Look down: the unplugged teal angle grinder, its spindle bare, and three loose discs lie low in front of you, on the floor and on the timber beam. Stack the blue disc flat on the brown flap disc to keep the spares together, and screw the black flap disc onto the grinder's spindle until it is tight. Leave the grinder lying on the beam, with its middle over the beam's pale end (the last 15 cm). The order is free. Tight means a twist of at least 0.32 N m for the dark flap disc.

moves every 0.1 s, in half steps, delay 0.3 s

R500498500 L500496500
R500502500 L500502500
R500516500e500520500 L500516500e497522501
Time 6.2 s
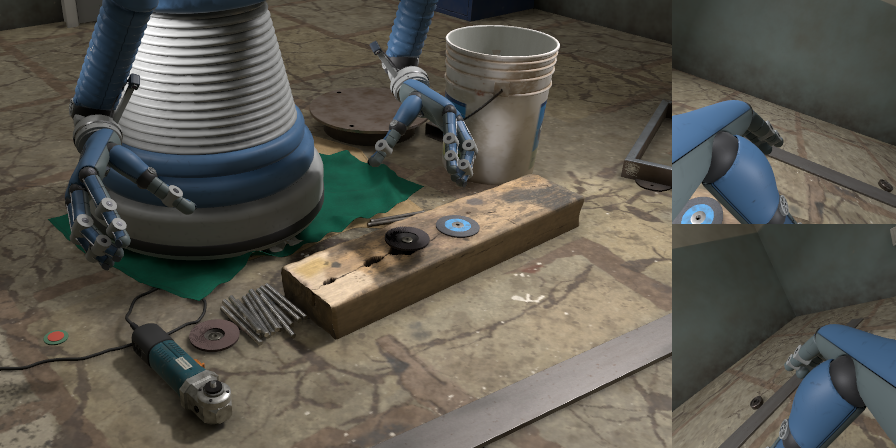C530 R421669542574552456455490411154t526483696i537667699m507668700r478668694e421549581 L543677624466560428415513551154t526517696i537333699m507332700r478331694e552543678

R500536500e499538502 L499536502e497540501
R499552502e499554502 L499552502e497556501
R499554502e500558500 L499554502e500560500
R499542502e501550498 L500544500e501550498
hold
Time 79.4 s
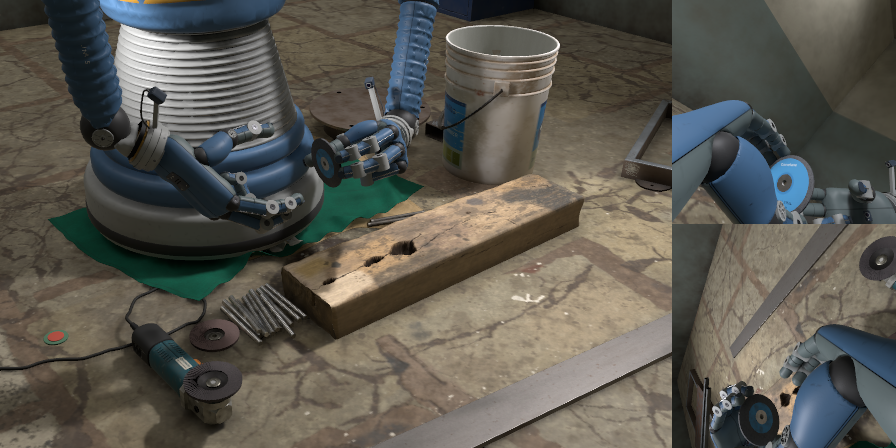C530 R474658579579503561535579450116t527504698i541645700m511646699r482565606e393528550 L499660593420505441444528578093t527485698i542366700m511366700r482432591e542584714

hold
hold
R499496502
R502496501t500502500i500498500m500498500
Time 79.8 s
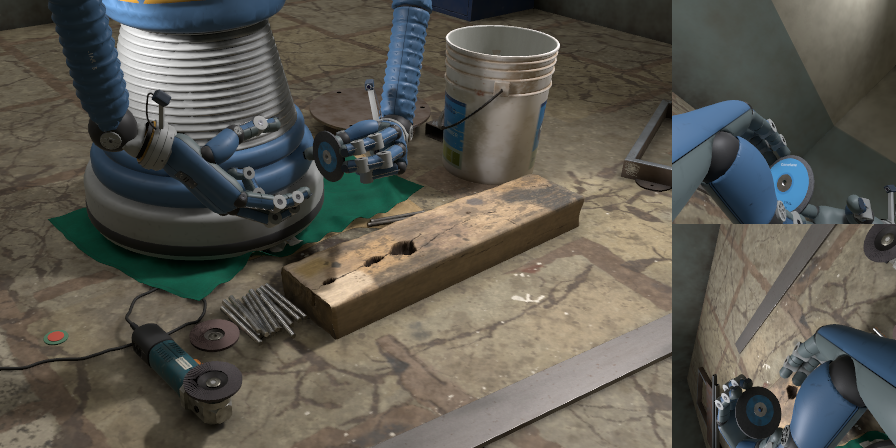C530 R475658582580500560536580452116t527504698i541645700m511646699r482565606e393530550 L499659592421500439441526577093t527485698i542366700m511366700r482432591e540585714

R520500504t500503500i500499500r500500499
R540502505t500502500i500499500r500500501
R560504509t500504500i500499500m500498500r500500499e529516514
R570504513t500501500r500500501
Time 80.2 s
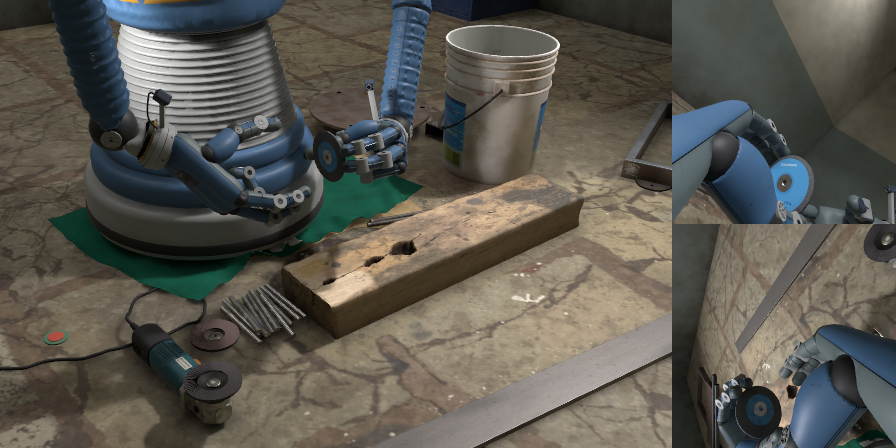C530 R476658582580500560536580452113t527505698i541644700m511645699r482565606e394530550 L499659592421500439441526577093t527485698i542366700m511366700r482432591e540585714

R563504515t500503500m500498500r500500499
R552502515t500499500m501500500r500500501
R539500517m500501500
R530498516m500501500
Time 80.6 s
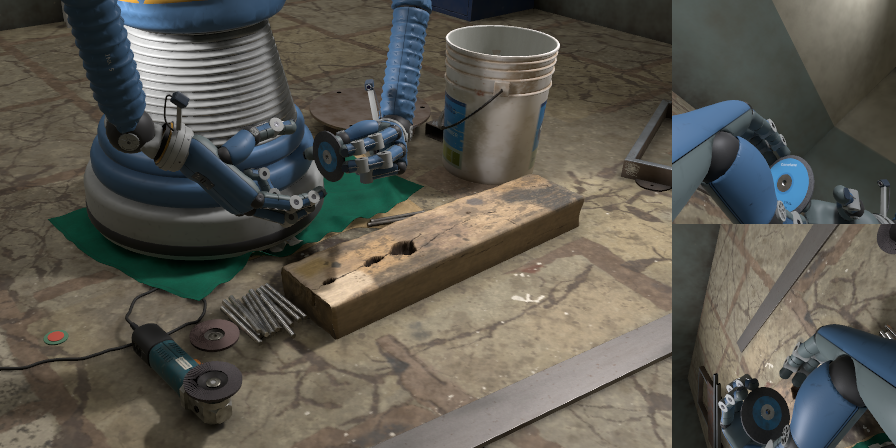C530 R485659583579500561537580452110t527508698i541644700m511643699r482565606e398532552 L499659592421500439441526577093t527485698i542366700m511366700r482432591e540585714

R526498517
R525496519
R525498519
R523496518
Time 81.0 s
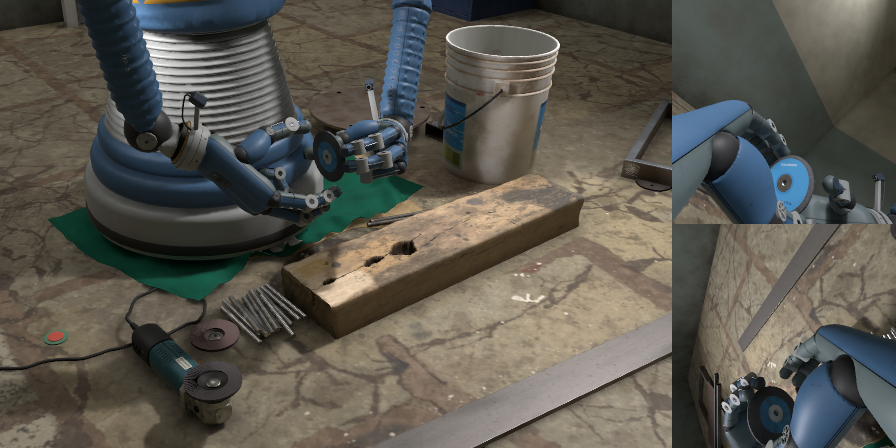C530 R491659586580500561536580452111t527507698i541644700m511643699r482565607e401532554 L499659592421500439441526577093t527485698i542366700m511366700r482432591e540585714

R516498514
R509496509
hold
Rt500504500i500497500m500496500
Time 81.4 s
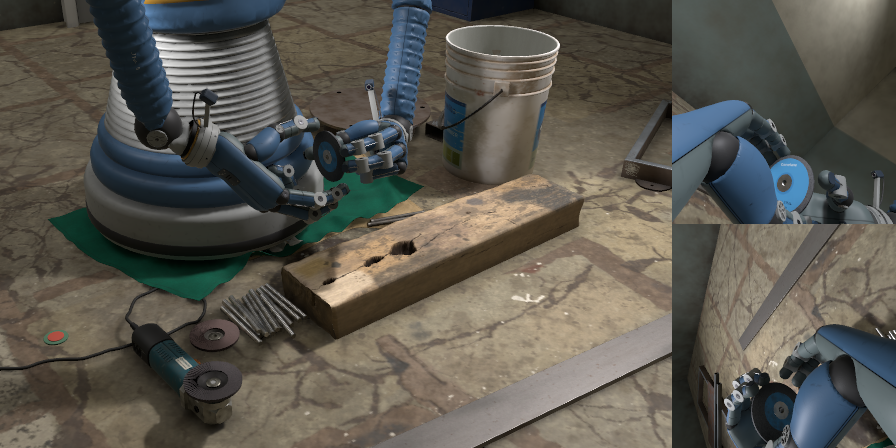C530 R494659588580500561536580452111t527507698i541644700m511643699r482565607e403533555 L499659592421500439441526577093t527485698i542366700m511366700r482432591e540585714

Rt500512500i500489500m500488500
Ri500489500m500488500
Rt500499500i500489500m500490500
Rt499500500i500501500m500499500
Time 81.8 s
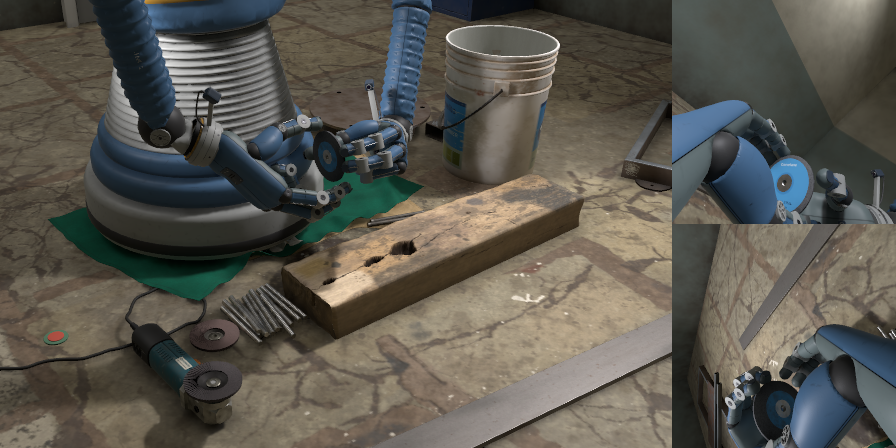C530 R495659588580500560536580452101t527512698i541639700m511638699r482565607e404533555 L499659592421500439441526577093t527485698i542366700m511366700r482432591e540585714

Rt500506500i500501500m500499500r500500498
Rt500513500i500499500m500498500r500500495
Rt501515500i500495500m500495499
Rt500513500m500494499r500500495
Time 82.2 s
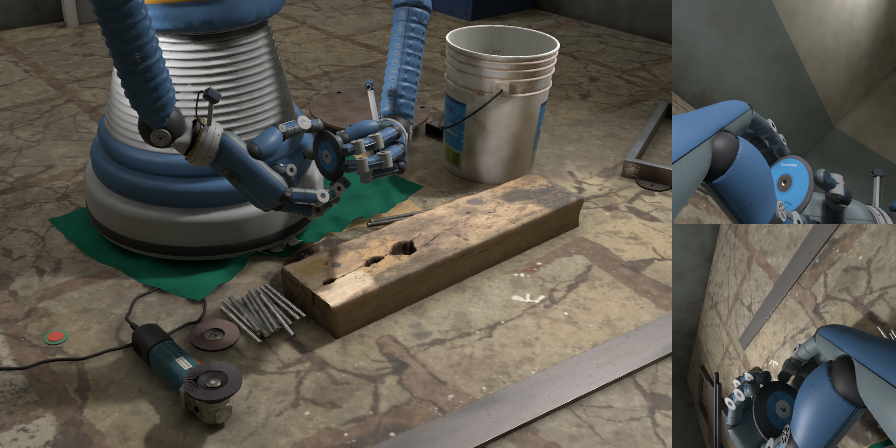C530 R495659588580500560536580452096t527512698i541634700m511634700r482565606e404533555 L499659592421500439441526577093t527485698i542366700m511366700r482432591e540585714

Rt500513500i500493500m500492499r500500495
Rr500501495
Rr500501496
Rt501514499i499495499r500501496
